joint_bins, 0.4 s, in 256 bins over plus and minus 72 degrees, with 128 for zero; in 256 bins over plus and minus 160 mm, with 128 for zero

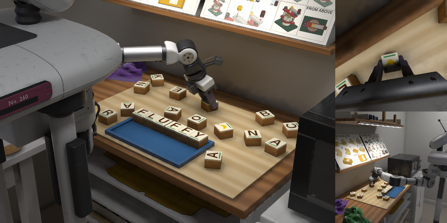R joints -54 98 90 97 92 66 -25, 858 19 885, 41 -15 -90, -34 -94 0, 41. Torso joints 551. Base. Camera -408 -843 1624, 69 57 -45, 64 -77 0

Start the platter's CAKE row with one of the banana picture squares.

128 128 128 128 127 128 128 88 128 128 128 128
